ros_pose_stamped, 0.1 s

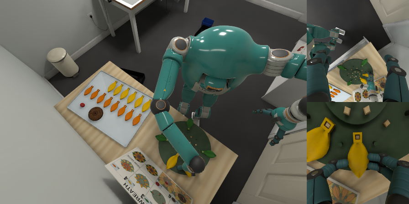R 597 -47 795, 4 2 -100, -33 95 0, 40, tips 0 -29 129, 12 28 130, -12 28 131. L 359 223 1059, 0 1 -100, 93 36 0, 126, tips 0 75 145, 12 -74 147, -12 -74 147. Base. Camera 640 -198 1711, -40 -14 -90, -24 97 -5
right_pose: {position: {x: 0.5967, y: -0.0472, z: 0.7947}, orientation: {x: -0.166, y: 0.986, z: 0.004, w: 0.022}}
right_gripper: {position: 0.0398}
right_thumb: {thumb_x: 0.0000, thumb_y: -0.0288, thumb_z: 0.1293}
right_index: {index_x: 0.0115, index_y: 0.0279, index_z: 0.1304}
right_middle: {middle_x: -0.0115, middle_y: 0.0283, middle_z: 0.1306}
left_pose: {position: {x: 0.3586, y: 0.2234, z: 1.0587}, orientation: {x: -0.564, y: -0.826, z: -0.003, w: 0.004}}
left_gripper: {position: 0.1261}
left_thumb: {thumb_x: 0.0000, thumb_y: 0.0751, thumb_z: 0.1454}
left_index: {index_x: 0.0115, index_y: -0.0741, index_z: 0.1465}
left_middle: {middle_x: -0.0115, middle_y: -0.0741, middle_z: 0.1465}
base: {forward: 0.0000, left: 0.0000, turn_left: 0.000}

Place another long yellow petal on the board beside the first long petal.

right_pose: {position: {x: 0.5967, y: -0.0472, z: 0.7917}, orientation: {x: -0.166, y: 0.986, z: 0.004, w: 0.022}}
right_gripper: {position: 0.0249}
right_thumb: {thumb_x: 0.0000, thumb_y: -0.0255, thumb_z: 0.1281}
right_index: {index_x: 0.0115, index_y: 0.0254, index_z: 0.1298}
right_middle: {middle_x: -0.0115, middle_y: 0.0255, middle_z: 0.1298}
